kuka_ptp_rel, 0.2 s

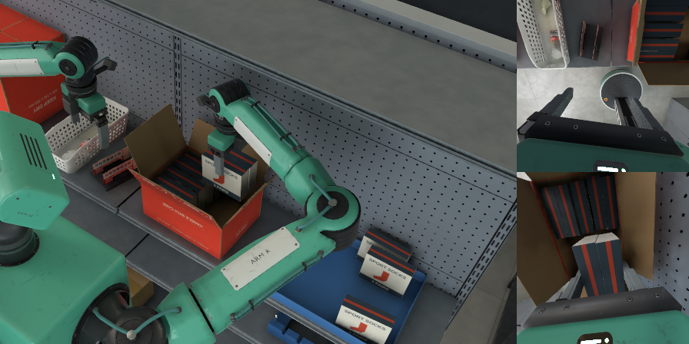R joints 106 26 -93 94 101 -91 -21, 601 -70 228, 7 1 -100, 100 -3 7, 67. L joints 104 54 -77 122 110 -106 60, 445 234 275, 0 0 -100, -20 -98 0, 110. Torso joints 653. Base. Camera -235 -583 1182, 63 32 -71, 53 -84 9

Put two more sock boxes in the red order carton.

R: PTP_REL {A1 -1.18, A2 0.72, A3 -1.44, A4 3.06, A5 -6.19, A6 3.75, A7 2.11}
R: GRIP(63.7)
